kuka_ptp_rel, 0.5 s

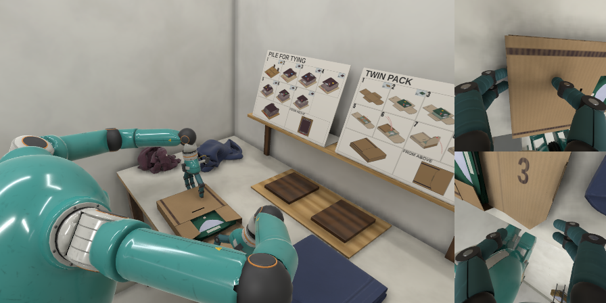R joints 67 95 -65 116 -57 63 -69, 351 -276 66, -20 48 -85, 1 -87 -50, 75, tips 0 -47 145, 12 45 147, -12 46 147. L joints 83 41 -57 80 -99 87 -49, 550 87 42, -3 -18 -98, -20 -96 18, 70, tips 0 44 144, 12 -43 145, -12 -43 145. Torso joints 440. Base. Camera -79 -715 757, 63 62 -47, 70 -72 -1

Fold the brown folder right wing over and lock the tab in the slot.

R: PTP_REL {A1 -6.07, A2 -2.04, A3 -0.18, A4 -4.96, A5 9.32, A6 -4.66, A7 -11.11}
L: PTP_REL {A1 -0.01, A2 0.04, A3 0.01, A4 0.09, A5 0.00, A6 0.01, A7 0.05}
L: GRIP(54.8)
L: SET_middle({middle_x 0.0, middle_y 0.5, middle_z 1.3})
